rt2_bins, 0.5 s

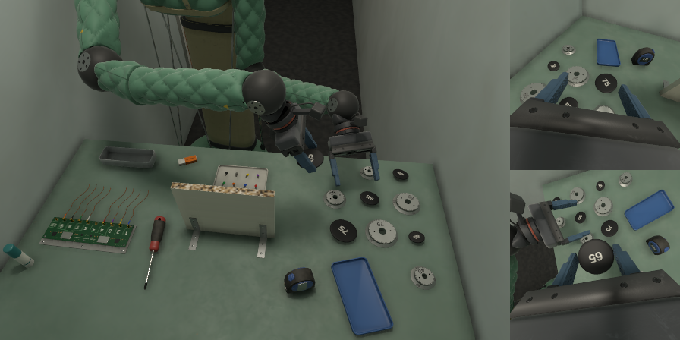R 600 535 242, -8 51 -86, 99 15 0, 64. L 541 658 118, 82 35 -45, 35 -93 -9, 93. Camera 1135 583 843, -59 -21 -78, -28 96 -5

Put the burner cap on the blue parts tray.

0 126 131 118 128 128 128 130 148 61 159 140 131 82 40
